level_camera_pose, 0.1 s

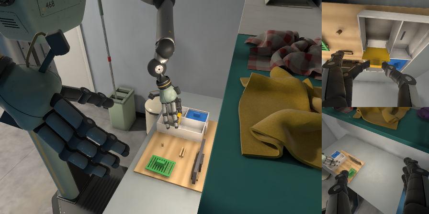R -87 234 255, 76 64 13, 23 -8 -97, 126, tips 0 -75 145, 23 74 147, 0 74 147, -23 74 147. L 74 617 746, 39 91 -16, 36 1 93, 24, tips 0 23 145, 23 -79 145, 0 -19 146, -23 -89 140. Base. Camera 726, 0 61 79, 100 0 0
R478558314576564513523492403126t500500500i500500500m500500500r500500500 L518654436539591484536501593024t500500500i500500500m500500500r500500500 B500500500

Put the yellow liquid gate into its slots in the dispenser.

L518658436539591484536501593010t500485495m500521492
